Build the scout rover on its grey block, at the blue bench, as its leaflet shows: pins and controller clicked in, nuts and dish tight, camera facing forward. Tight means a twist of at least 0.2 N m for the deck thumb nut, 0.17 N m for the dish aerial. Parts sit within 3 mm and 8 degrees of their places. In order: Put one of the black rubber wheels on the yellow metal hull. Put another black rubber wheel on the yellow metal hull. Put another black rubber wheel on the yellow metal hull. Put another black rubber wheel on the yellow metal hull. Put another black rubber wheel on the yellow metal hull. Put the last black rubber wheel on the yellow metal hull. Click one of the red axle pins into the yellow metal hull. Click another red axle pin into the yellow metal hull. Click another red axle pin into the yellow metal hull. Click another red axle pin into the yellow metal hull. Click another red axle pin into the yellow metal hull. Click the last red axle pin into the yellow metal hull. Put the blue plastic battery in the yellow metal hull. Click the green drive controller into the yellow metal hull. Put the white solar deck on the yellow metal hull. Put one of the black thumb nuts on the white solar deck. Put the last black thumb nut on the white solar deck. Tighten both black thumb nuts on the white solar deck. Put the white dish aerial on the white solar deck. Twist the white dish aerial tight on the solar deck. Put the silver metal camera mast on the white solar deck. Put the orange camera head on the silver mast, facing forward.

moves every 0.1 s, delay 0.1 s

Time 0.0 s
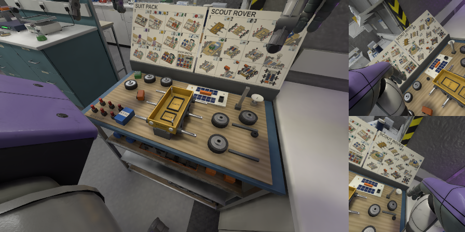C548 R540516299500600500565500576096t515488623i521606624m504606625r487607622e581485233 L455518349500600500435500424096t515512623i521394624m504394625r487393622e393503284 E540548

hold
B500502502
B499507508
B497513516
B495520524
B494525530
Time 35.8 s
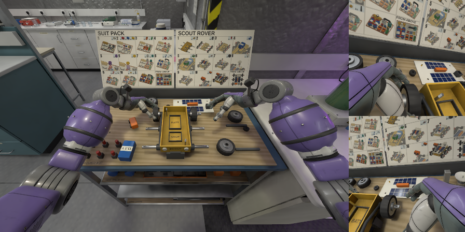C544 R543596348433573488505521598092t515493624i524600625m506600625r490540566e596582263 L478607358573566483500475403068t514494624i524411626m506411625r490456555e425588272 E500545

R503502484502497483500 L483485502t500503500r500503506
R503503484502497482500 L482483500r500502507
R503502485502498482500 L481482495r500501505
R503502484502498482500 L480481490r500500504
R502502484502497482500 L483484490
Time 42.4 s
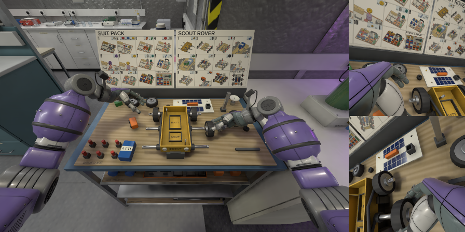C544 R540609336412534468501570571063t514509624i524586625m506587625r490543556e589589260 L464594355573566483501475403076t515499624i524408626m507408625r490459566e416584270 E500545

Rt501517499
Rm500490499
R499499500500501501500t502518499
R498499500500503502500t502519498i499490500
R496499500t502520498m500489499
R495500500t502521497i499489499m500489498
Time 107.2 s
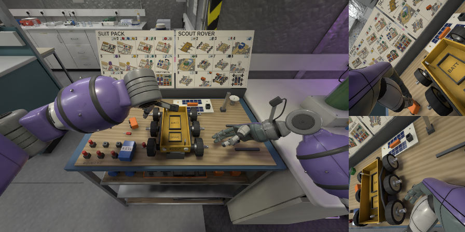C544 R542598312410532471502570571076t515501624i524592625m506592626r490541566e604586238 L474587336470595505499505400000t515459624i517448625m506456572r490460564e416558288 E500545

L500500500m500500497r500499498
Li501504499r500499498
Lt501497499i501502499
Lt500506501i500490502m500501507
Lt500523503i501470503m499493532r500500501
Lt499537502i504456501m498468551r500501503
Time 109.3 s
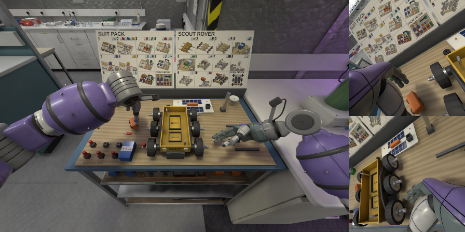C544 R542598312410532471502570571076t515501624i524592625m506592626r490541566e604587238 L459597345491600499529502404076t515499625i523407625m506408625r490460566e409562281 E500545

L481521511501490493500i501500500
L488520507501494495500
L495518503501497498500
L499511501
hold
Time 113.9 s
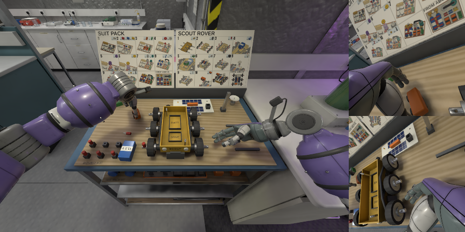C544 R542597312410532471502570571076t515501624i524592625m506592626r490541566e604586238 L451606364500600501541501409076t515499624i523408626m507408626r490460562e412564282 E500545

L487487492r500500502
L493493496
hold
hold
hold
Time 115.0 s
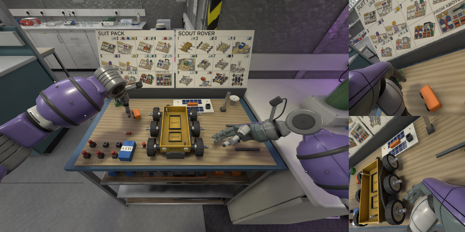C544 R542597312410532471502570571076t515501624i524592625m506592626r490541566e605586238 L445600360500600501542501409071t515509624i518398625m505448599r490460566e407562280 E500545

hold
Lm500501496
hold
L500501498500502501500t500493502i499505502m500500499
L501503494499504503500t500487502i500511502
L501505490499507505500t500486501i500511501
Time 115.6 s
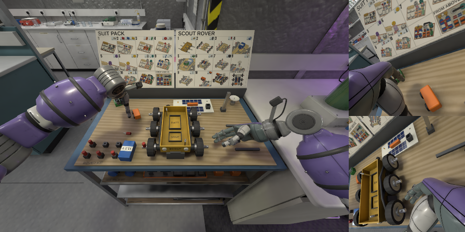C544 R542597312410532471502570571076t515501624i524592625m506592626r490541566e604586238 L445600360499600501541501409071t515511623i515395624m506456575r490460566e406562280 E500545

L502506487499510506500t500490500i500512497
L502508483498512508500t500494500i500511491
L502510480498514510500i500512484e489497491
L503510479498515510500t500500497i501511485
L503510478498516510500t500496493i501510491
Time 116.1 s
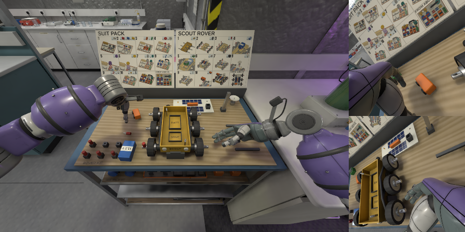C544 R542597312410532471502570571076t515501624i524592625m506592626r490541566e605586238 L446603354488599500525503403045t515496626i515415620m506456574r490460566e403562276 E500545

L503511479498516510500t500490486i501510497
L502511479498516510500t501489484i501505500
L502513480498514509500t501490488i501505500
L502515482498512508500t501491494i501504500
L501517487499510506500t501491498
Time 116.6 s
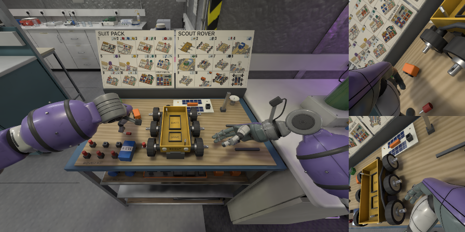C544 R542598312410532471502570571076t515501624i524592625m506592626r490541566e604586238 L446609341469595504494502400026t516484609i517430608m506456574r490460566e398562271 E500545

L501518493499506504500t500496499i500502500
L500515496
L501507499t500498500
Lt501497500
Lt500499499i500502499
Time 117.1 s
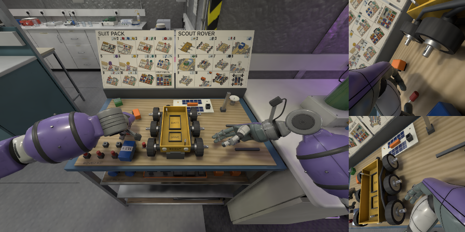C544 R542598312410532471502570571076t515501624i524592625m506592626r490541566e604586238 L446617338463593506484500401017t517477606i517433608m506456574r490460566e397564269 E500545

Lt500495498i501506497m500500497r500500498
L500501500t500499500i500499500m500500501r500500501
L499503500m500500501r500500501
L499505500i499497502r500500501
L500506501
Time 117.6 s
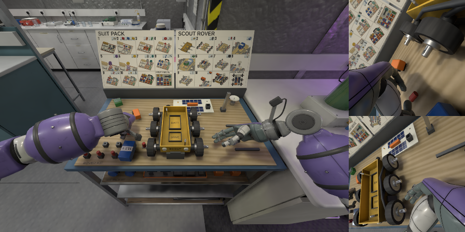C544 R542598312410532471502570571076t515501624i524592625m506592626r490541566e604586238 L447617338463593506484500401013t517473606i518434607m506457574r490460566e397565269 E500545

L500506501
L500505500
L500505500500500499500
L500505500
L500505500
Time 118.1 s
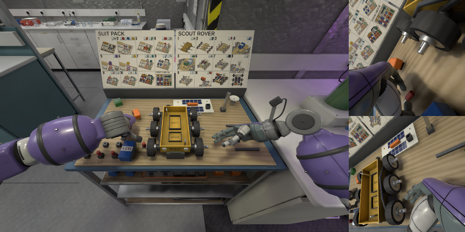C544 R542598312410532471502570571076t515501624i524592625m506592626r490541566e604586238 L447620338464593506484500401014t517473606i517433608m506456574r490460566e398566269 E500545

L500505499
L500504500
L500504500
hold
L500500500i500499500
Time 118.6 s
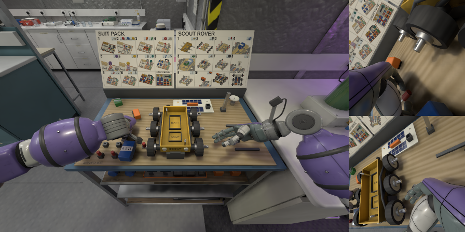C544 R542598312410532471502570571076t515501624i524592625m506592626r490541566e604586238 L447622338464593506484500401013t517473606i517434607m506456574r490460566e398567268 E500545

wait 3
Li500499501
hold
Lt500497500i500502501
Lt500495500i500505500
hold
Li500505500
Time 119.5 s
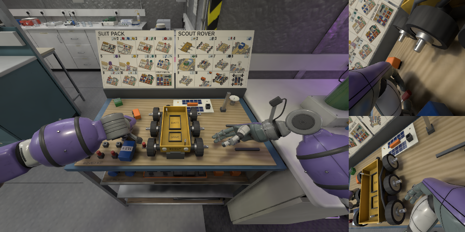C544 R542598312410532471502570571076t515501624i524592625m506592626r490541566e604586238 L447622338464593506484500401009t517470606i518436608m506456574r490460566e398567268 E500545

Lt500498500i500505500
Li500505500
Lt500498500i500505500
Lt500497500i500505500
Lt500501500i500501500
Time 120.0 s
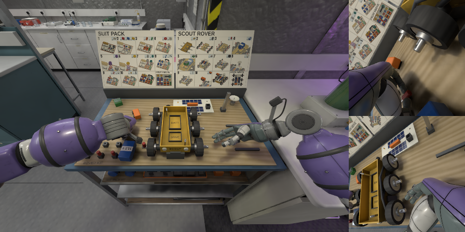C544 R542598312410532471502570571076t515501624i524592625m506592626r490541566e604586238 L447622338464593506484500401003t517467607i518442608m506456574r490460566e398567268 E500545

Lt501499498i501502498m500500499r500500499
Lt501496497i501504497m500500497r500500497
Li501503498
L500501500t500497499i500503499m500500497r500500497
Lt500499500i500502500m500500497r500500497
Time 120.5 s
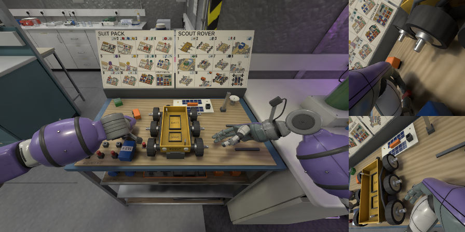C544 R542598312410532471502570571076t515501624i524592625m506592626r490541566e604586238 L447622338464593506484500401002t518466606i519443607m506456572r490460564e398567268 E500545

Lm500500497
Lm500500497r500499498
Lt500498499
Li500503499m500500498r500499498
Lt500497499m500499498r500499498
Li501504498m500499498r500499498
Lm500499497r500499498
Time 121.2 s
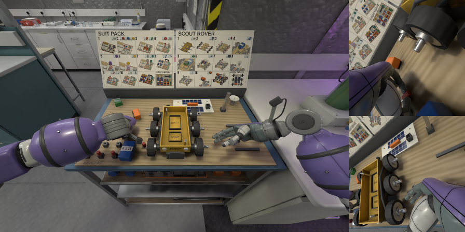C544 R542598312410532471502570571076t515501624i524592625m506592626r490541566e604586238 L447622338464593506484500401002t517466606i518443607m506455566r490458558e398567268 E500545

Lt501497498r500499498
Lm500500498
hold
hold
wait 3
L500494500t500496498i501505498r500500499
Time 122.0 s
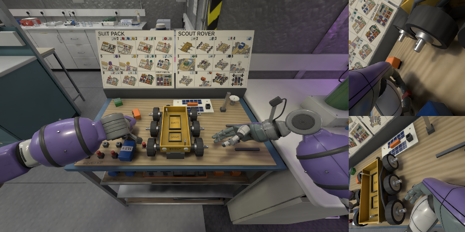C544 R542598312410532471502570571076t515501624i524592625m506592626r490541566e604586238 L447622338464593506484500401002t518466606i519443607m506455563r490457557e398567268 E500545

L500488500t500494497i501507497
L500484500t500495498i501506497
L500484500t500498499i500504498
L501486500500501497500i500503498r500500501
L503489500499501494500m500500501
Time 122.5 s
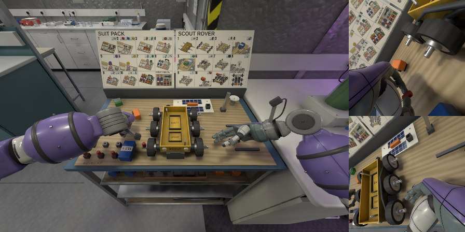C544 R542597312410532471502570571076t515501624i524592625m506592626r490541566e604586238 L447616338464593506484500401002t518466606i519443608m506455563r490457556e397565269 E500545

L505491500498500490500r500501502
L507492500497500486500
L508493499496501484500
L509493499496501482500
L509492500496501481500
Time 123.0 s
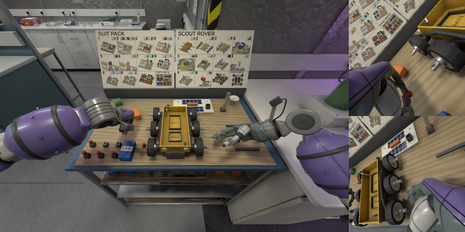C544 R542598312410532471502570571076t515501624i524592625m506592626r490541566e604586238 L451611337486599501483499402002t518466606i518443608m506455564r490458558e394562266 E500545

L509492500496501481500
L509492500496501481500m500500501e492494492
L509493499496501481500e492494492
L509493500497501481500
L509494500497501481500
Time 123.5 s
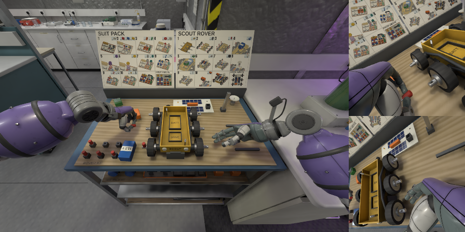C544 R542598312410532471502570571076t515501624i524592625m506592626r490541566e604586238 L457607337520598494480498402002t518466606i518443608m506455565r490458558e390560262 E500545

L509494500496501481500
L509494499496501481500
L510494499496501481500t500499499
L510494499496501481500
L510494500496501481500
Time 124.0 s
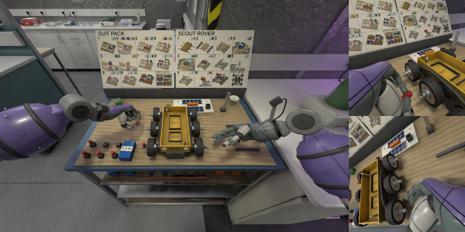C544 R542597312410532471502570571076t515501624i524592625m506592626r490541566e605586238 L463603336552584487478498403002t518466606i518443607m506455565r490458558e388561259 E500545

L510495500496501481500
L510495499496501481500
L510495499496501481500
L511496499496501481500
L511497499496501482500
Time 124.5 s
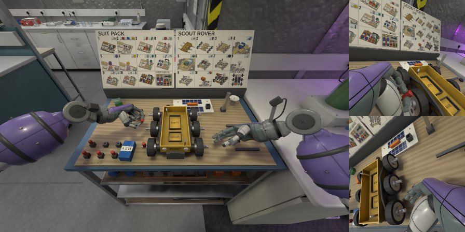C544 R542597312410532471502570571076t515501624i524592625m506592626r490541566e605586238 L470599336577560480475499403002t518466606i518443607m506455565r490458558e390566257 E500545

L509499499497500484500t500498499i501504498
L508502500498500486500
L506508500498500490500
L504511500499500494500
L502508499
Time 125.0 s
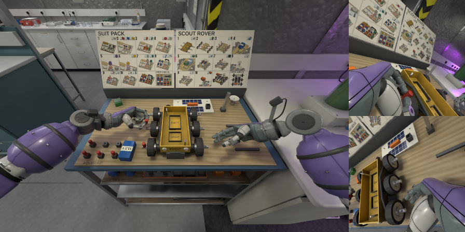C544 R542597312410532471502570571076t515501624i524592625m506592626r490541566e604586238 L474600335589539477475501403002t518466606i519443607m506455565r490458558e395576255 E500545

hold
hold
L500501500
L500501500499500499500
L500501500497501496500
L499502500496501492500
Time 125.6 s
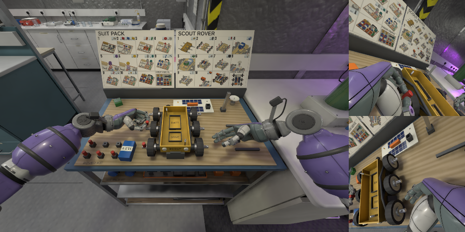C544 R542597312410532471502570571076t515501624i524592625m506592626r490541566e604586238 L475602335590537477475501403002t518466606i519443607m506455565r490458558e397579255 E500545

L499503501495501490500e508508501
L499504501495501490500
L500503501497501494500
L500505500498500498500
L500505500
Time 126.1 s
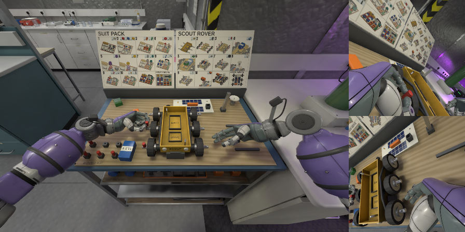C544 R542598312410532471502570571076t515501624i524592625m506592626r490541566e604586238 L474603335594522473473497404002t518466606i519443607m506455565r490458558e401583255 E500545

L500506500t499499500
L500507500
L500507500t499497499i501505498m500500499
L500506500i501505497r500499499
L500505499t500495497i501505497m500500498
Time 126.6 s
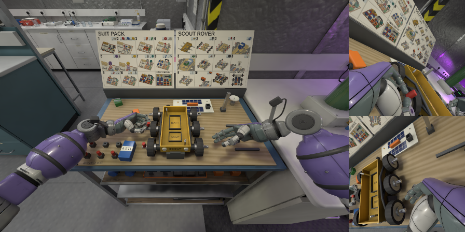C544 R542598312410532471502570571076t515501624i524592625m506592626r490541566e604586238 L475605335594521473473496404002t518466607i519443607m506455565r490458558e402584255 E500545

L499504500i500504498r500499498
L499502500i500504498
Lt500495498i500504499
Lt501495499i501504499
Lt500499503i500501503m500501511r500503510
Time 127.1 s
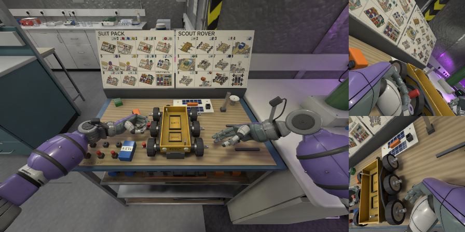C544 R542598312410532471502570571076t515501624i524592625m506592626r490541566e604586238 L474607335594522473473496404000t518461604i519448605m506455563r490457556e402584255 E500545

Lt500498503
Lt500497502
Lt500496501r500500503
Lt500498499i500504498
L500500500t501495497i501507496m500500497r500500497
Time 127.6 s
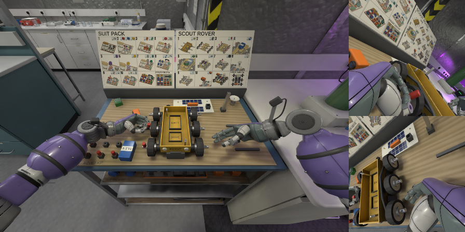C544 R542598312410532471502570571076t515501624i524592625m506592626r490541566e605586238 L474607335594522473473496404000t518460607i519448608m506457573r490460565e402584255 E500545

Lt501493495i502509494
Lm500500497
Li502508495m500500497r500500497
Lm500500497
Lt500497498i501505497m500500497r500500497
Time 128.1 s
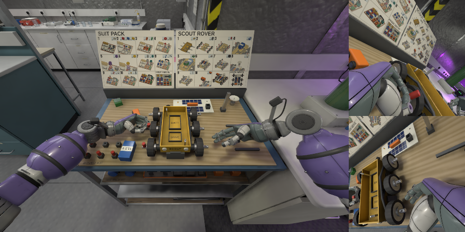C544 R542598312410532471502570571076t515501624i524592625m506592626r490541566e604586238 L474607335594522473473496404000t518459606i519449608m507456570r490460562e402584255 E500545

Lt500499499i501502499m500500497r500499497
L497500500r500499498
L493500500r500499499
L491501500m500500501r500499501
L491500500
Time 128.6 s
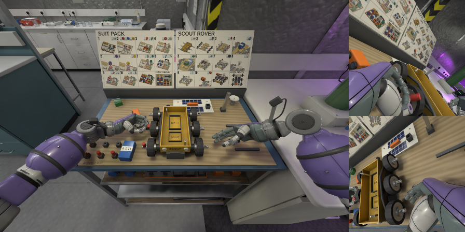C544 R542598312410532471502570571076t515501624i524592625m506592626r490541566e604586238 L473607335594522473473496404000t517460606i520449608m507456566r490459558e402584255 E500545

L490496500
L488492500500500501500m500500501r500500501
L489489500501499503500
L493487500502499507500
L496488499503498511500
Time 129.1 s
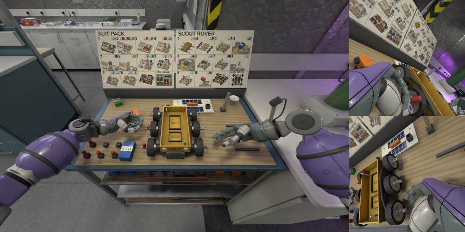C544 R542598312410532471502570571076t515501624i524592625m506592626r490541566e604586238 L467604335593524473473496404000t517460606i520449608m507456568r490458560e399582254 E500545

L499489499503497514500t500499499
L501491498504497516500
L502491499505497518500
L503492499504497518500
L504492499504497518500
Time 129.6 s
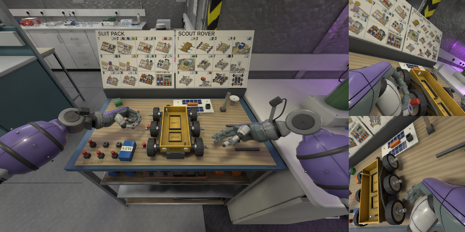C544 R542598312410532471502570571076t515501624i524592625m506592626r490541566e604586238 L466599335585549480479497402000t517461606i520449608m507456568r490458560e390570253 E500545

L505492498505497519500
L505493498505496518500
L505493498504496518500
L505493499504497519500
L505493499505497519500
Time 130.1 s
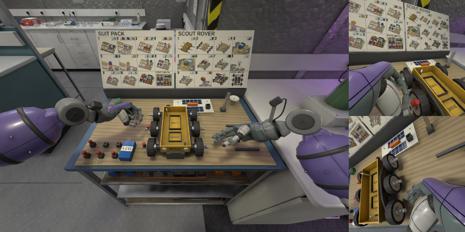C544 R542598312410532471502570571076t515501624i524592625m506592626r490541566e604586238 L468597334565575490486499401000t517461606i520449608m507456568r490458560e387560256 E500545

L505493499505496518500e506495514
L506494499505496518500
L506494499505497519500t501498499
L506494499504497519500
L505494499504496519500
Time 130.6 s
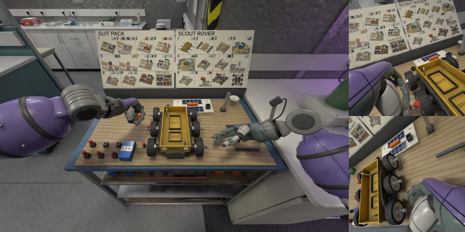C544 R542597312410532471502570571076t515501624i524592625m506592626r490541566e604586238 L470594334537593501492504400000t517461606i520449608m507456568r490458560e390558263 E500545

L506495498504496519500t500498499
L506495498505497519500
L506495499505497519500
L507495499504497519500
L507496499504497518500
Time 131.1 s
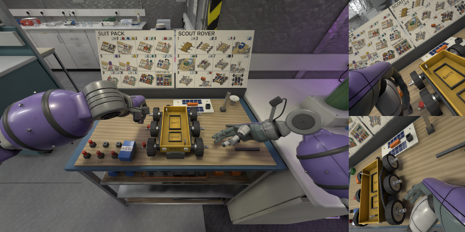C544 R542597312410532471502570571076t515501624i524592625m506592626r490541566e604586238 L471591334503599511496511401000t517461606i520449608m507456568r490458560e400559275 E500545

L506496499504497518500i500502498e524495522
L505496498503497516500e522494519
L504497499503497513500i500502499e519496515
L503498499502498510500
L502499499501499507500
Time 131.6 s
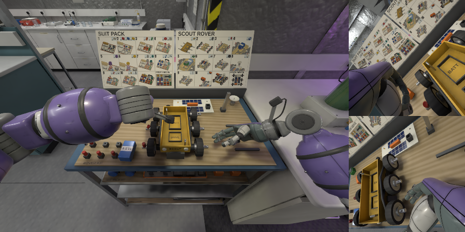C544 R542598312410532471502570571076t515501624i524592625m506592626r490541566e604586238 L473589333473595517498517402000t517461606i520449607m507456568r490458560e412557285 E500545

L501499500
L500500500500500501500
hold
hold
L491502500500500498500
L481504501500500495500
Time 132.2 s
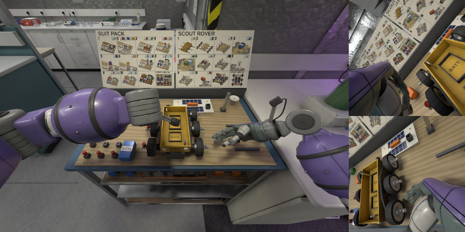C544 R542598312410532471502570571076t515501624i524592625m506592626r490541566e604586238 L473588333467593518498518402000t517461606i520449608m507456568r490458560e414557287 E500545

L469505502500500493500
L463504502500500491500
L462505502500500491500e460493465
L464505501500500491500e464490465
L471504501500500493500
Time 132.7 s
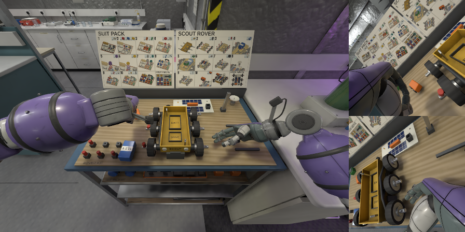C544 R542598312410532471502570571076t515501624i524592625m506592626r490541566e604586238 L458591334479596518500518402000t517461606i520449608m507456568r490458560e398556274 E500545

L479504501500500494500i500501499
L489501501
hold
hold
hold
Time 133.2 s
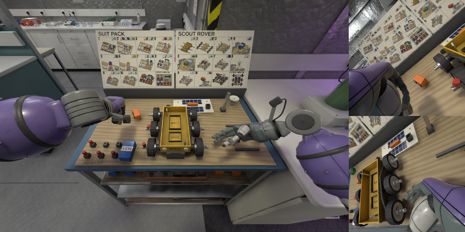C544 R542598312410532471502570571076t515501624i524592625m506592626r490541566e604587238 L449592335487598518501518402000t517461606i519449608m507456568r490458560e389553265 E500545

Lt501499501i500500502
Lt501507508i498489511m500500501r500501501
Lt500525518i496468519m500500502r500501502
Lt499544517i496453514m500500505r500501504
Lt498540509i498459503m499500506r500501505
Li500478497
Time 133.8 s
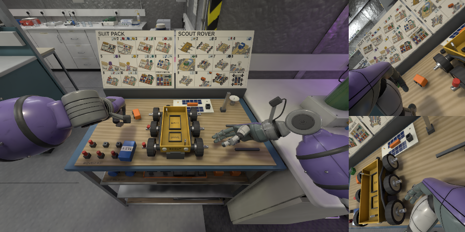C544 R542598312410532471502570571076t515501624i524592625m506592626r490541566e604587238 L449592335487598518501518402032t518484624i515418627m507456570r490459562e389554265 E500545

Lt498513497i500491498m500500502
hold
Lt499504499
hold
L504500499501500499500t500490501i500504501
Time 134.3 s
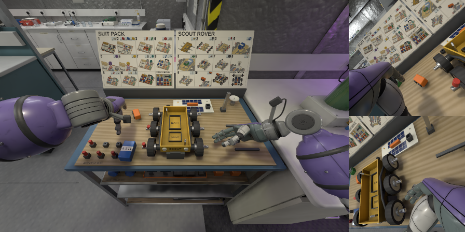C544 R542598312410532471502570571076t515501624i524592625m506592626r490541566e604587238 L450592335487598518501518402071t515512623i515395624m506456574r490460566e389554265 E500545

L510501497503501498500t500488501i500510501
L518501495506501498500t500489501i500512501
L525501494508502497500t500489500
L531501492509502495500t500487500i500509499
L534502491510502495500t500488500i500510500e513515510
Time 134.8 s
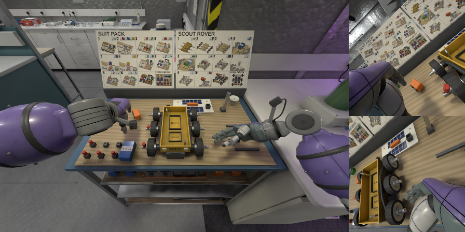C544 R542598312410532471502570571076t515501624i524592625m506592626r490541566e604587238 L457592333491596525500525403051t515499624i515409626m506456574r490460566e391557266 E500545

L532504493509502496500t500488500i500510500
L528507496507502496500t500489500i500512500
L520510499504501498500t500490500i500511500
L512511501502501499500t500492500i500507500
L507508502t500498500i500506500
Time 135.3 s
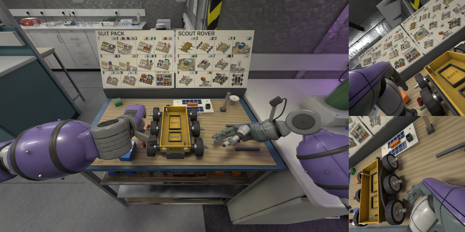C544 R542597312410532471502570571076t515501624i524592625m506592626r490541566e604586238 L472595330498592538500538408025t515481624i515425626m506456574r490460566e399565271 E500545

L502504501t500498500
L500501500t500497499i500507499
Lt501486497i502515496m500500497r500499498
Lt500498500i500502500m499500500r500499500
Lt500502501i499495501m500500501r500500501
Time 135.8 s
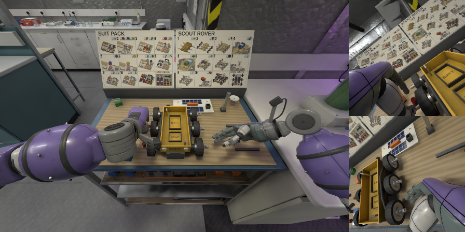C544 R542597312410532471502570571076t515501624i524592625m506592626r490541566e604586238 L474597331499592539499539408012t515473624i516436625m507457574r490460566e400567271 E500545

hold
hold
hold
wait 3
L500501500
L501503501
